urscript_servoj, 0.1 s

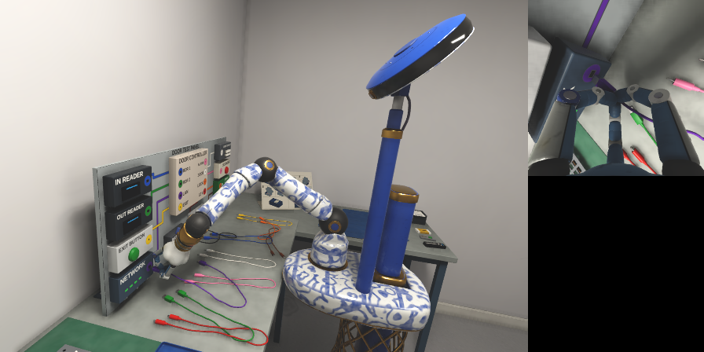R joints -5 53 47 88 96 -55 86, 627 281 82, 56 -9 -83, -83 -6 -55, 0, tips 0 -7 131, 8 2 135, -7 2 135. Torso joints 572. Base. Camera 136 1055 663, 19 -95 -24, -97 -22 8
servoj([-0.0944, 0.9211, 0.8187, 1.5362, 1.6736, -0.9675, 1.4969])
rq_move(255)
set_thumb([0.000, -0.007, 0.131])
set_index([0.008, 0.002, 0.135])
set_middle([-0.007, 0.002, 0.135])
set_torso([0.572])
set_base([0.000, 0.000, 0.0000])

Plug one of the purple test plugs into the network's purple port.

servoj([-0.0941, 0.9212, 0.8194, 1.5360, 1.6747, -0.9679, 1.4960])
rq_move(246)
set_thumb([0.000, 0.001, 0.125])
set_index([-0.013, -0.008, 0.117])
set_middle([0.012, -0.007, 0.118])
set_base([0.000, 0.000, 0.0002])
